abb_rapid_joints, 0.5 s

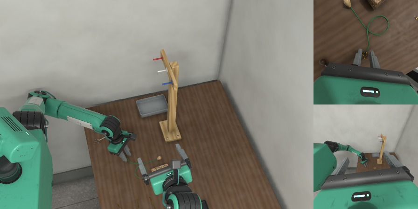R joints 79 24 -26 95 -61 84 -27, 522 -53 652, -18 94 -29, 97 22 11, 110. L joints -11 51 -9 125 -133 77 -3, 421 338 28, 27 -18 -95, -57 -82 -1, 24. Torso joints 693. Camera 428 -713 1745, 8 61 -79, 99 -12 0
T_ROB_R: MoveAbsJ [78.5,23.5,-25.7,94.9,-61.2,84.0,-27.5], vmax, fine, tool0;
T_ROB_R: g_MoveTo 110.0;
T_ROB_L: MoveAbsJ [-11.1,51.2,-8.9,125.5,-132.8,76.9,-2.7], vmax, fine, tool0;
T_ROB_L: g_MoveTo 24.0;
Set_torso [693.4];

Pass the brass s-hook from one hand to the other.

T_ROB_L: MoveAbsJ [-12.4,49.0,-8.9,124.4,-136.7,75.5,1.2], vmax, fine, tool0;
